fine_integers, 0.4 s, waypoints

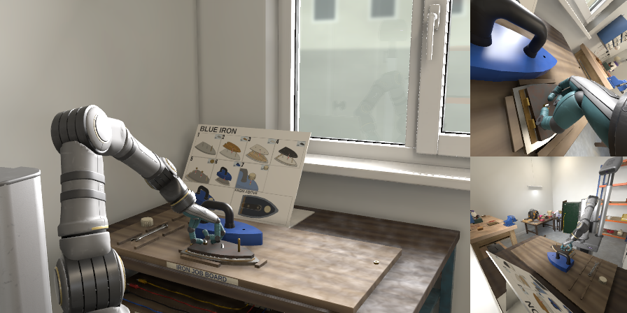R 484 3 36, 0 0 -100, 47 -88 0, 9, tips 15 24 90, 15 55 91, 5 36 62. Base. Camera -578 -574 498, 89 42 -19, 42 -91 -1
48406,278,3643,30442,7618,15,870,1467,2416,9031,1478,5454,9147,546,3638,6207,0,0,0

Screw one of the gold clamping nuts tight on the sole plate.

48421,362,3553,30427,7733,32,235,1492,2913,9031,1576,4963,9146,545,3656,6182,-6,-12,-4
